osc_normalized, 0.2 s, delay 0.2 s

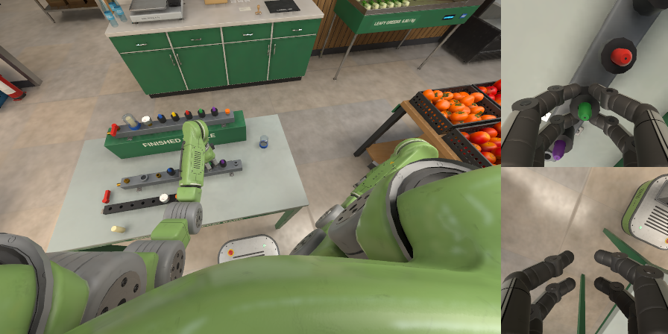R 268 -531 970, -1 0 -100, -42 91 0, 22, tips 18 -19 146, 18 19 147, -18 19 146, -18 -19 146. L 533 116 897, -1 0 -100, 88 48 -1, 7, tips 19 12 145, 18 -12 145, -18 -13 145, -18 13 145. Base. Head -10 62. Camera 97 -14 1634, 46 -8 -88, -18 -98 0

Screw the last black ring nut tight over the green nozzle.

[0.000, 0.000, 0.000, 0.000, 0.000, 0.000, 0.65, 0.000, 0.000, 0.000, 0.000, 0.000, 0.000, 0.000, 0.000, 0.000, 0.000, 0.000, 0.000, -0.002, 0.002, -0.001, 0.000, 0.003, -0.693, 1.00, 0.000, 0.006, 0.001, 0.000, 0.000, 0.000, 0.000, 0.000, 0.000, 0.000, 0.000, 0.000, 0.000, 0.000, 0.000, 0.000, 0.000]
